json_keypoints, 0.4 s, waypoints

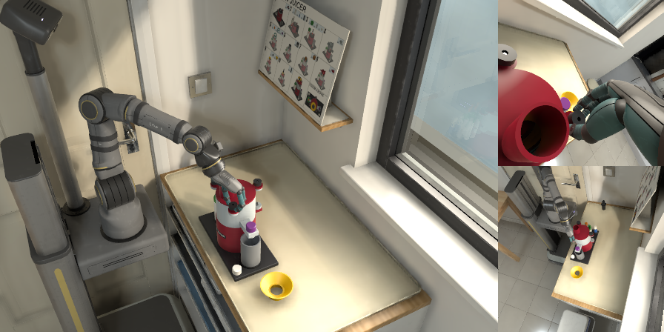R 340 -251 237, 0 1 -100, 49 -87 -1, 19, tips 12 25 104, 18 55 105, 3 56 105. Base. Camera -64 -1180 1177, 34 70 -62, 90 -44 0
{"arm": {"points": [339.9, -251.9, 357.4, 330.1, -233.8, 237.6, 349.0, -267.6, 237.2], "thumb": [11.6, 24.6, 104.3], "index": [17.7, 55.3, 105.0], "middle": [2.8, 56.4, 105.0]}, "base": [0.0, 0.0, 0.000]}

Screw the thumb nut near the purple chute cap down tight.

{"arm": {"points": [339.8, -252.9, 358.1, 346.0, -242.0, 238.2, 334.5, -263.0, 238.1], "thumb": [13.5, 38.0, 100.5], "index": [17.1, 47.8, 103.0], "middle": [3.2, 50.7, 103.1]}, "base": [-0.1, 0.1, 0.000]}
